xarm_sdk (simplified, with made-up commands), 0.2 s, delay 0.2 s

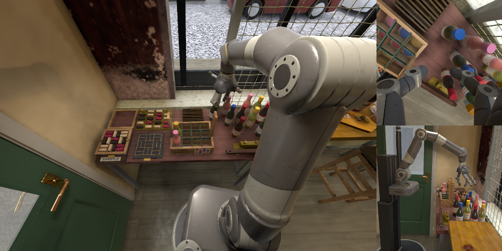R 610 95 1123, 10 -3 -99, 78 -62 10, 42, tips 0 -34 176, 30 125 157, 0 31 178, -30 125 157. Base. Camera 13 171 1664, 59 11 -80, 18 -98 0
arm.set_servo_cartesian([609.6, 94.9, 1123.5, 174.3, -2.2, 51.8])
arm.set_gripper_position(234)
arm.move_thumb(0.0, -34.1, 175.5)
arm.move_index(30.3, 124.9, 156.8)
arm.move_middle(0.0, 31.2, 178.3)
arm.move_ring(-30.3, 124.6, 157.1)
base.move(0.0, 0.0, 0.0)

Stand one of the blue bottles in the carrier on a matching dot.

arm.set_servo_cartesian([655.6, 22.0, 1094.9, 174.0, -0.5, 64.6])
arm.set_gripper_position(236)
arm.move_thumb(0.0, -33.8, 175.5)
arm.move_index(30.3, 124.7, 156.9)
arm.move_middle(0.0, 32.2, 178.2)
arm.move_ring(-30.3, 124.0, 157.5)
